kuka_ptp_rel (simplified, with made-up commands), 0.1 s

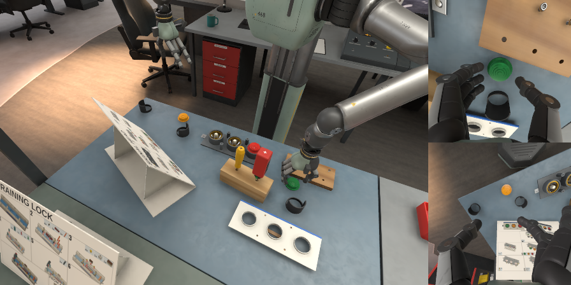R joints 129 53 -124 124 -76 17 66, 442 -276 317, 0 0 -100, 0 100 0, 65, tips 0 -42 145, 23 102 129, 0 40 147, -23 102 129. L joints 87 68 -124 111 -55 -14 72, 389 378 49, 0 0 -100, -54 84 -1, 57, tips 0 38 145, 23 -36 147, 0 -36 146, -23 -36 147. Torso joints 833. Base. Camera 965 475 759, -50 -46 -73, -69 72 2

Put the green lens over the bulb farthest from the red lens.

R: PTP_REL {A1 -0.09, A2 0.04, A3 -0.05, A4 0.00, A5 0.06, A6 -0.11, A7 -0.03}
R: GRIP(64.7)
L: PTP_REL {A1 -1.00, A2 -0.85, A3 -0.58, A4 -1.10, A5 1.54, A6 -0.22, A7 -0.38}
L: GRIP(56.0)
